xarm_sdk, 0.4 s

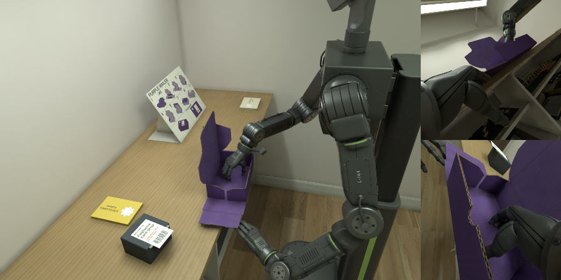R 419 6 814, 0 0 -100, 68 73 0, 55, tips 12 6 104, 17 73 105, 3 75 104, -11 76 102, -23 78 91. L 319 246 753, 65 -50 -58, -45 36 -82, 81, tips 12 10 103, 17 -85 105, 3 -89 106, -10 -89 103, -23 -88 86. Base. Camera 145 979 1629, 31 -79 -53, -94 -32 -7
right.set_servo_cartesian([418.7, 5.7, 814.3, 179.8, 0.0, 136.8])
right.set_gripper_position(584)
right.move_thumb(12.4, 5.7, 104.1)
right.move_index(17.4, 72.6, 105.1)
right.move_middle(3.0, 74.7, 104.5)
right.move_ring(-10.7, 75.8, 102.0)
right.move_little(-23.3, 77.5, 90.9)
left.set_servo_cartesian([319.3, 245.9, 753.2, -125.3, 0.2, -127.7])
left.set_gripper_position(850)
left.move_thumb(12.3, 10.0, 103.3)
left.move_index(17.3, -85.5, 105.4)
left.move_middle(3.3, -88.6, 105.7)
left.move_ring(-10.5, -89.2, 102.6)
left.move_little(-23.3, -87.6, 85.9)
base.move(0.0, 0.0, 0.0)

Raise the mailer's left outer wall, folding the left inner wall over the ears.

right.set_servo_cartesian([417.9, 4.4, 807.3, 179.9, 0.0, 136.8])
right.set_gripper_position(614)
right.move_thumb(12.3, 4.2, 104.2)
right.move_index(17.5, 74.3, 105.3)
right.move_middle(2.9, 74.7, 104.7)
right.move_ring(-10.6, 75.7, 102.0)
left.set_servo_cartesian([334.3, 237.6, 810.4, -125.5, 0.4, -134.9])
left.set_gripper_position(815)
left.move_thumb(12.3, 3.6, 104.5)
left.move_index(17.3, -85.0, 105.3)
left.move_middle(3.3, -86.1, 105.6)
left.move_ring(-10.4, -85.4, 102.6)
left.move_little(-23.3, -85.7, 86.9)
base.move(0.0, -0.1, 0.0)
